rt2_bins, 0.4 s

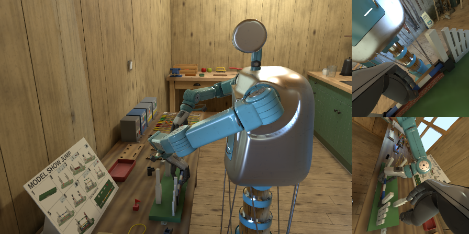R 370 -189 215, 0 0 -100, 60 80 0, 34, tips 16 22 124, 21 71 125, 4 71 125. L 350 -13 64, 0 -1 -100, 100 -3 0, 7, tips 16 -35 124, 21 -57 125, 4 -57 125. Base. Camera 208 1074 725, 14 -94 -30, -99 -14 -1

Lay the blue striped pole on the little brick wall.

0 128 128 146 132 126 156 163 128 128 128 128 128 128 128 128 128 128 128 128 128 128 128 225 128 136 130 128 123 129 128 124 129 128 128 128
